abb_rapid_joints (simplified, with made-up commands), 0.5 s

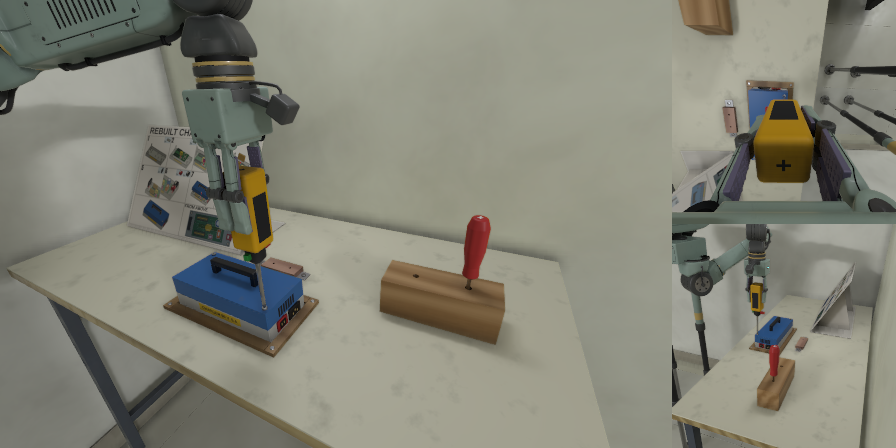R joints -61 114 60 123 53 99 16, 546 -59 1030, 0 -1 -100, -100 -4 0, 41. Torso joints 618. Base. Camera 274 -333 1182, 80 42 -43, 46 -89 -3
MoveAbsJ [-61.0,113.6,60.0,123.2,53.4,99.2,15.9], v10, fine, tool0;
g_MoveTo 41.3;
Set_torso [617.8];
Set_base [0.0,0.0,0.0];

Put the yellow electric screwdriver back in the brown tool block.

MoveAbsJ [-60.4,115.3,58.6,120.5,51.6,100.6,15.3], v50, fine, tool0;
g_MoveTo 31.8;
Set_base [-0.2,0.1,0.0];
